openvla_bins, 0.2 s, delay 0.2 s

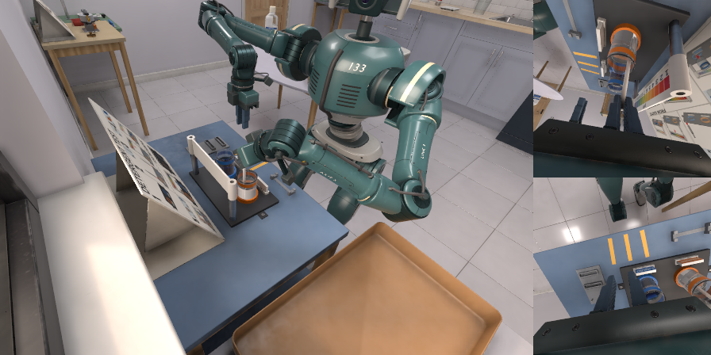R -80 -182 873, -7 74 67, 60 57 -56, 22. L -58 -51 692, -47 11 88, -80 36 -47, 7. Base. Camera 599, 7 -74 -67

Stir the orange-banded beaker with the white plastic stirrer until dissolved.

128 128 128 128 128 128 52 145 129 128 128 128 128 0 128 128 128
